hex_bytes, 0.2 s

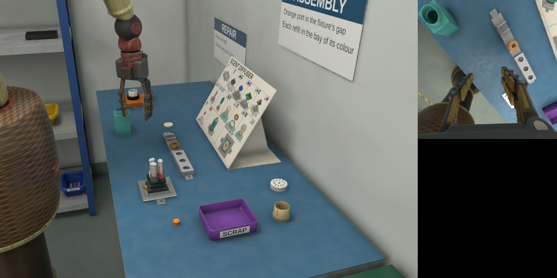R -236 506 1206, 2 100 -1, 97 -2 -26, 70. Base. Camera 670, 0 45 89, 100 -1 0

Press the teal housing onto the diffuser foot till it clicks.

A3063F7F98057FD5F3785800800800
